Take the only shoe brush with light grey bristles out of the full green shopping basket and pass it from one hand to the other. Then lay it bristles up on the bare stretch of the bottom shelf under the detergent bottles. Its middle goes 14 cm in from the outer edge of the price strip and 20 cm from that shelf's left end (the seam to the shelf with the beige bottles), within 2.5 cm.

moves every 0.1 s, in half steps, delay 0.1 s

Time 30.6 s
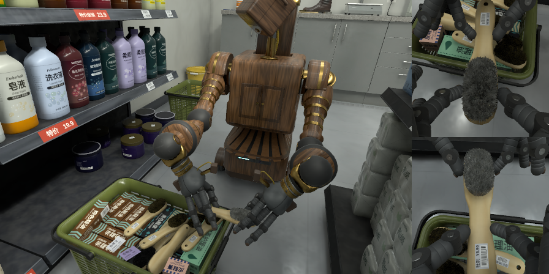C526 R509633401559579482476495403023t500479643i523587642m500520646r477585642e496601493 L533632394437576514525504597040t500530645i523423645m500473646r477422645e599614462

Lt500503500m500497500
R500498500r500497501 Lt500503500m500497500
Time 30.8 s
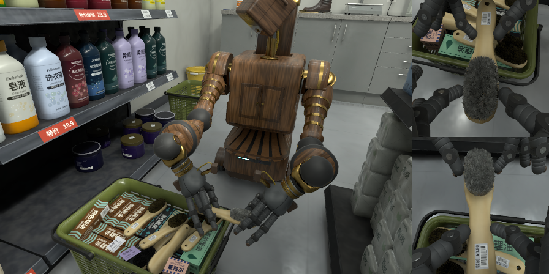C526 R509633400559579482476495403023t500479643i523587641m500519646r477583643e496601493 L533632394437576513525504597043t500532645i523423645m500472646r477422645e599614462

Rr500496502 Lt500511500i500489494m500489500r500488493
Rr500495502 Lt500509500i500486493r500483490
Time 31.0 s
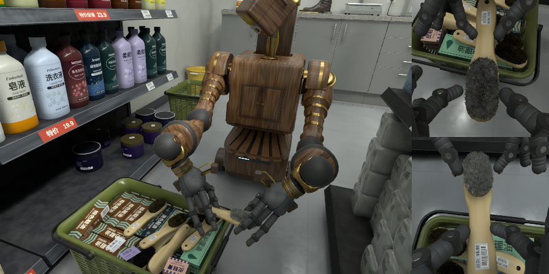C526 R509633400559579482477495403023t500479643i523587641m500519646r477582643e496601493 L533632394437576513525504597049t500535645i523421644m500468646r477420644e599614462

R498498502 L498500502i500482490r500483490
Li500488492m500496500r500488491
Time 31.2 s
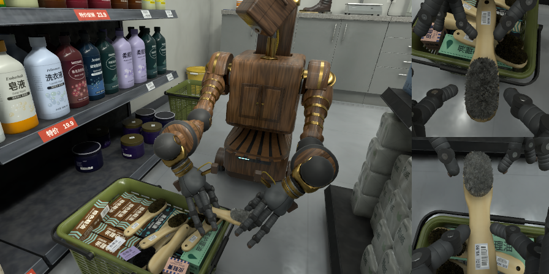C526 R509633400559579482477495403023t500479643i523587641m500519646r477579645e496601493 L533632394437576513525504597059t500540645i523412639m500463646r477410639e599614462

Li500489492r500491493
R500498500 Lr500494495
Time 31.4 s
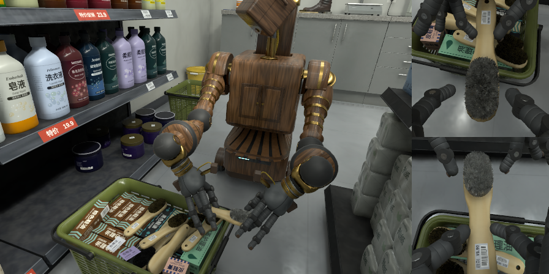C526 R509633400559579482477495403023t500479643i523587641m500519646r477577645e496601493 L533633394437576513525504597063t500541645i523403633m500461646r477402633e599614462

Li500495496r500495496
hold
L500498500
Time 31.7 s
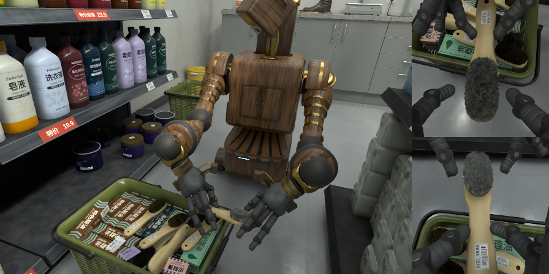C526 R509633400559579482477495403023t500479643i523587641m500519646r477577645e496601493 L533633394437576513525504597063t500541645i523398630m500460646r477398630e599614462

hold
L502496500
L510488499
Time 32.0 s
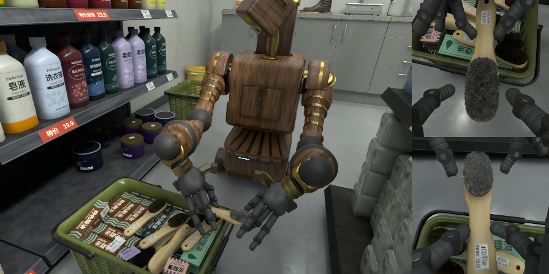C526 R509633400559579482477495403023t500479643i523587641m500519646r477577645e496601493 L533632394437576513525503597063t500541645i523398630m500460646r477398629e599614462

R498498502 L523478497
R479500505 L537466497500494500500
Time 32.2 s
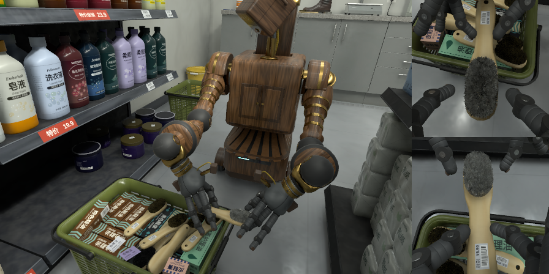C526 R509633400559579482477495403023t500479643i523587641m500519646r477577645e496601493 L535631394437576513525503597063t500541645i523398630m500460646r477398629e600614462

R454502512498502500500 L548462500502488500500
R428502523498514498500 L551470511502480498500
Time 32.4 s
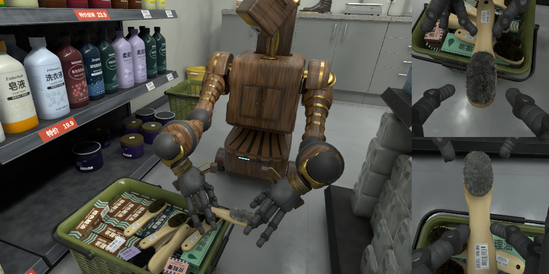C526 R508633401559579482477495403023t500479643i523587641m500519646r477577645e495601493 L538628393437576512523504597063t500541645i523398630m500460646r477398629e602614462

R411504533500526500500 L552478521504474499500
R408504541500538500500 L548484522504474501500
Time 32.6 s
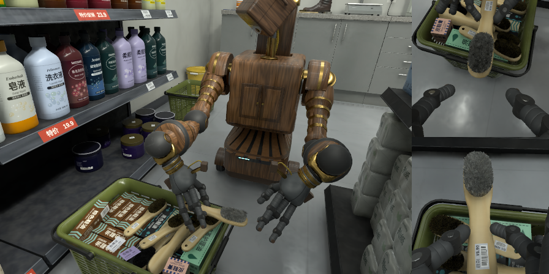C526 R497633404558579477469495405023t500479643i523587641m500519646r477577645e489608498 L546624395436577506513503599063t500541645i523398630m500460646r477398629e607620464

R412500545498548500500 L542486518504478501500
R415500546498550500500 L530490514502482500500
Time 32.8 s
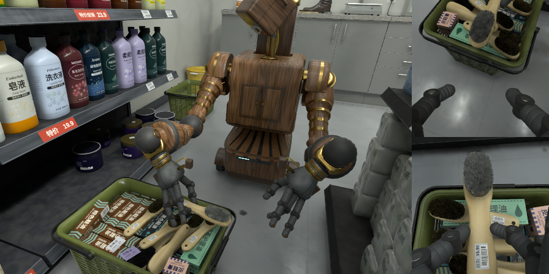C526 R487634409553579468454494411023t500479643i523587641m500519646r477577645e484618505 L551622397436576501503501600063t500541645i523398630m500460646r477398629e611624465

R418500542498550500500 L521494511502488500500
R422500540498550498500 L511496505502494500500
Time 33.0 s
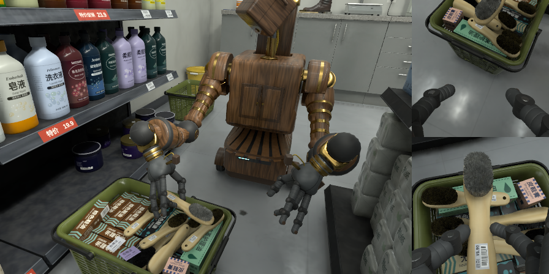C526 R479634413547579460442493419023t500479643i523587641m500519646r477577645e482622509 L553621398436577498497501600063t500541645i523398630m500460646r477398629e612626466

R422502540498550498500
R420502540498550500500
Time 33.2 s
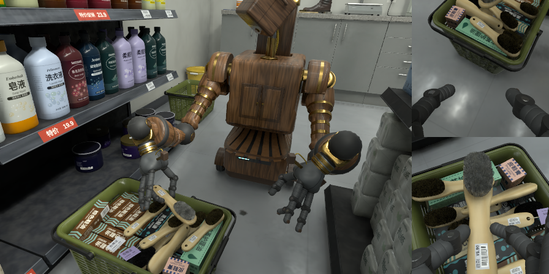C526 R468634418536578449424493436023t500479643i523587641m500519646r477577645e476629520 L555621398436576496495500600063t500541645i523398630m500460646r477398629e614627467

R420500540498552500500
R420500540498552500500
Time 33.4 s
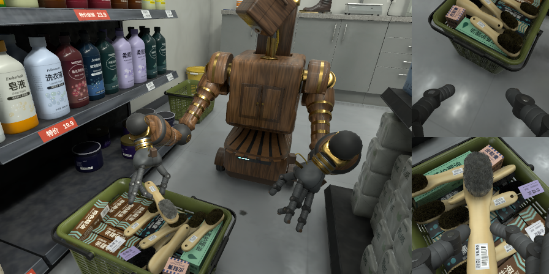C526 R459634422525577442412493452023t500479643i523587641m500519646r477577645e472633526 L555621398436576497495500600063t500541645i523398630m500460646r477398629e614627467

R420500540498550500500
R418502540498550502500
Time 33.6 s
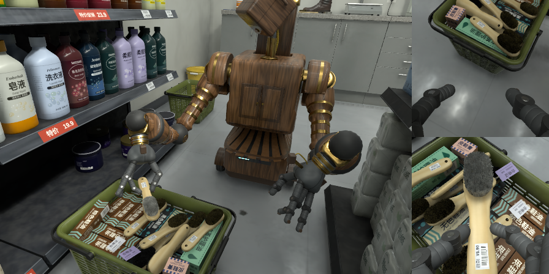C526 R452634426516577438406493466023t500479643i523587641m500519646r477577645e470634530 L555621398436576497495500600063t500541645i523398630m500460646r477398629e614627467

R416502540498552502500
R412506543498552500500
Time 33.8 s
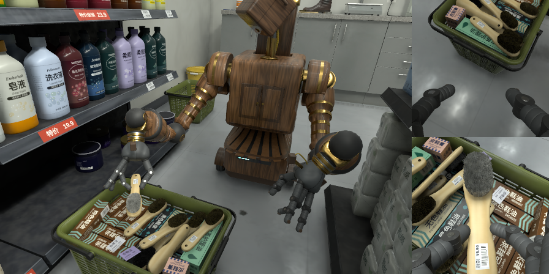C526 R440635431500577436401492490023t500479643i523587641m500519646r477577645e465635538 L555621398436576497495500600063t500541645i523398630m500460646r477398629e614627467

R405508546500550500500
R401512548500550502500
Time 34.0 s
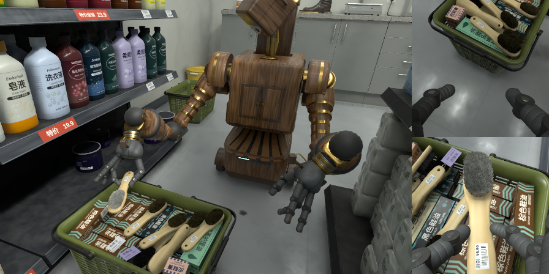C526 R433635435491576436400492505023t500479643i523587641m500519646r477577645e463635541 L555621398436576497495500600063t500541645i523398630m500460646r477398629e614627466

R401516548500548502500
R401522548500546502500 L500500500
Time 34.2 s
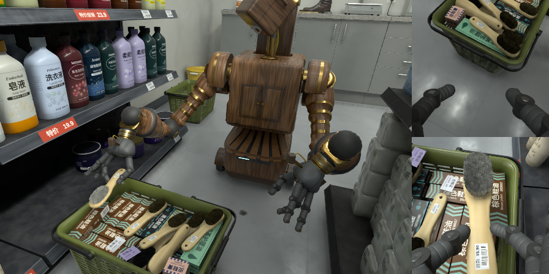C526 R418637442475576440405492529023t500479643i523587641m500519646r477577645e458634549 L554621399436576497495500600063t500541645i523398630m500460646r477398629e613627467

R402522544499544504500 L502500500
R404530544502540502500
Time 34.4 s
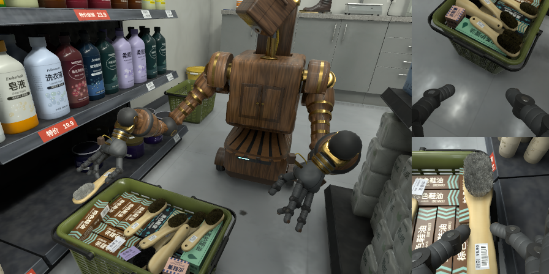C526 R410639446468576444409492541023t500479643i523587641m500519646r477577645e456633551 L554621399436576497495500600063t500541645i523398630m500460646r477398629e613627467

R404536544502538502500
R408550541502536502500
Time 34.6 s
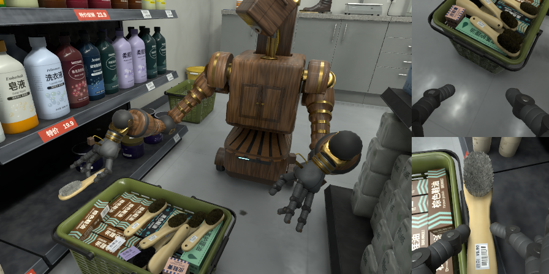C526 R399642451459576450417491555023t500479643i523587641m500519646r477577645e454632553 L555621398436576497495500600063t500541645i523398630m500460646r477398629e614627467

R417564538502532502500
R427578533502528502500
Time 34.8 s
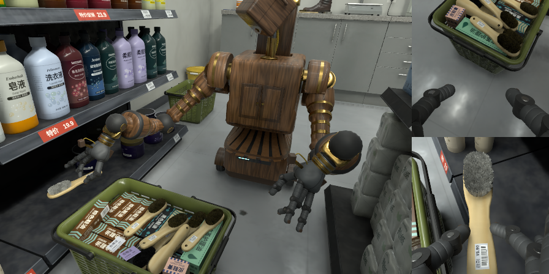C526 R388648456452576457425490566023t500479643i523587641m500519646r477577645e452631554 L555621398436576497495500600063t500541645i523398630m500460646r477398629e614627467

R436590526500522502500
R451594518500514502500
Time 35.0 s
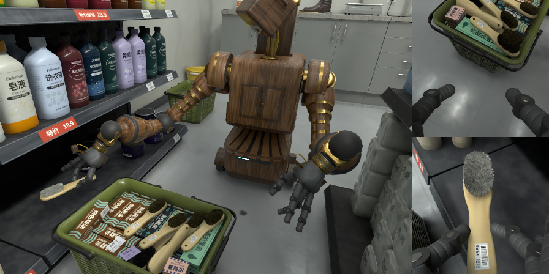C526 R377659461446576464435489575023t500479643i523587641m500519646r477577645e453631553 L555621399436576497495500600063t500541645i523398630m500460646r477398629e614627467

R462590513500510502500 L500498500
R470578510500508502500
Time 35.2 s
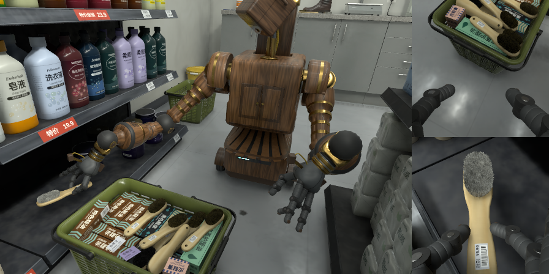C526 R372669463444576466438489578023t500479643i523587641m500519646r477577645e454632552 L555621399436576497495500600063t500541645i523398630m500460646r477398629e614627467

R479566507500506500500
R483550504500504500500
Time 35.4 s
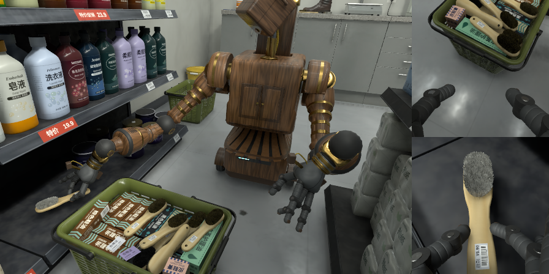C526 R369678464443576468441489580023t500479643i523587641m500519646r477577645e455632550 L555621399436576497495500600063t500541645i523398630m500460646r477398629e614627467

R488534502
R496516501
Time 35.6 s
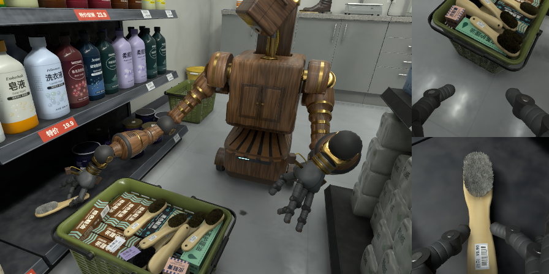C526 R367682464443576469442489581023t500479643i523587641m500519646r477577645e455632549 L555621399436576497495500600063t500541645i523398630m500460646r477398629e614627467

R500504500
hold
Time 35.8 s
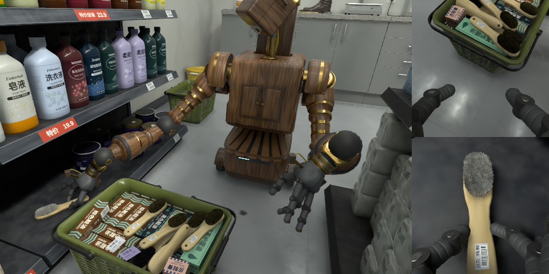C526 R367684465443576469442489581023t500479643i523587641m500519646r477577645e455632548 L555621399436576497495500600063t500541645i523398630m500460646r477398629e614627467

hold
hold
